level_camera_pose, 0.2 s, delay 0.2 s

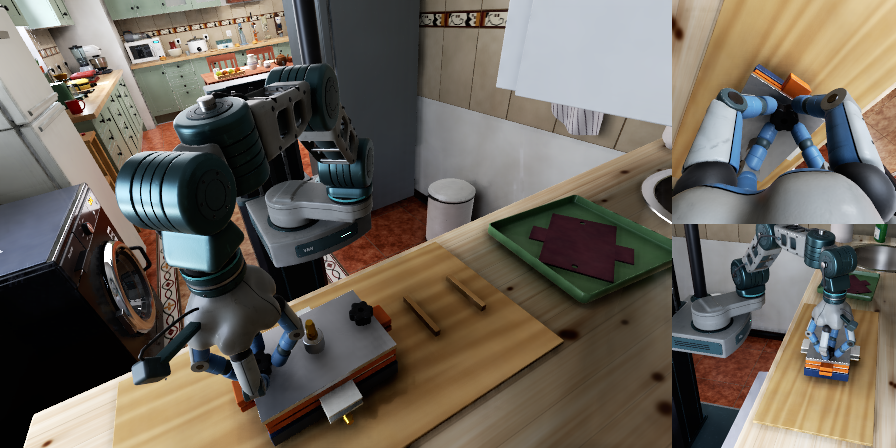R -148 382 240, 0 100 0, -30 0 96, 32, tips 0 -25 157, 26 0 157, 0 26 157, -25 0 158. Base. Camera 484, -7 58 82, 99 11 0
R463595310500600500470500596032t500500500i500500500m500500500r500500500 B500500500

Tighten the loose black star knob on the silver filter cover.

R463595310500600500413500549038t500497500i503500499m500503500r497500500
